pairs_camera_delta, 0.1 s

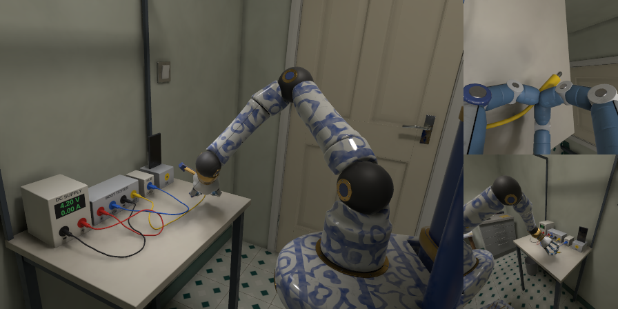R -95 127 1167, -11 39 91, 84 -45 30, 1, tips 0 -9 133, 6 3 130, -7 6 133. Base. Camera 564, 5 -94 -33

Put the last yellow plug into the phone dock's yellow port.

position x=-17 y=-10 z=+24 rotation rx=+0.5 ry=-14.3 rz=-4.8 grip=-1 thumb thumb_x=+0 thumb_y=+7 thumb_z=-5 index index_x=-5 index_y=-3 index_z=-4 middle middle_x=+10 middle_y=-8 middle_z=-9 | base forward=+0 left=+0 turn_left=+0.0
